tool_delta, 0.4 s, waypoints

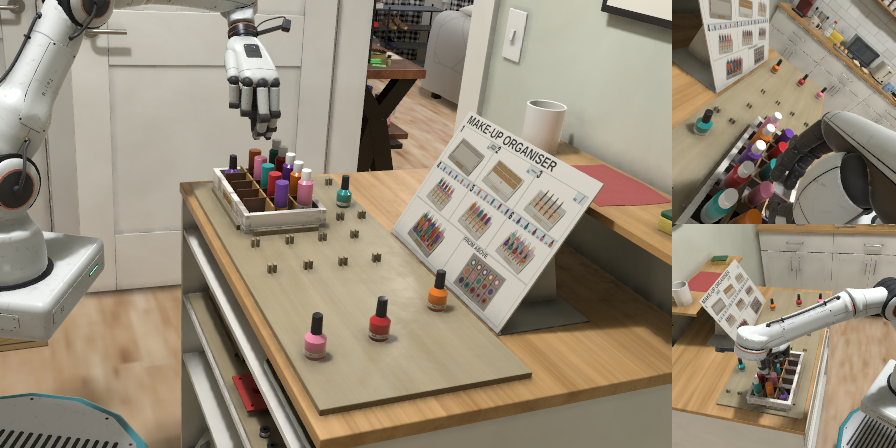R -127 500 1628, 0 100 -1, 38 -1 -92, 23, tips 21 44 176, 34 88 178, 9 89 178, -14 57 91, -30 56 82. Camera 668, 3 40 92, 100 -8 0

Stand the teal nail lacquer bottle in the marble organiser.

R630578505501501495501t500500500i500500500m500500500r500500501l500500502
